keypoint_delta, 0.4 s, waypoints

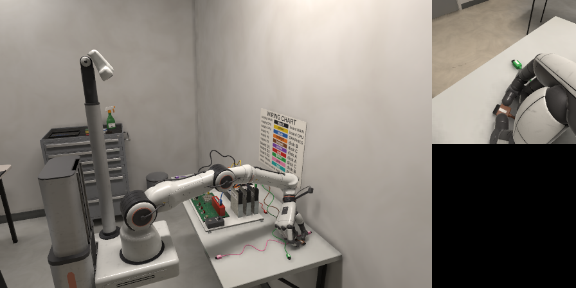R 396 812 1060, 43 86 -28, -69 12 -72, 6, tips 25 46 154, 26 85 157, 9 62 93, -14 58 83, -30 58 75. Base. Camera 814, 0 29 96, 100 1 0

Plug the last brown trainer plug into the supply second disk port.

R501497501496500497504499506t501517493i502483491m500502496r500502497l500501498 B500500500
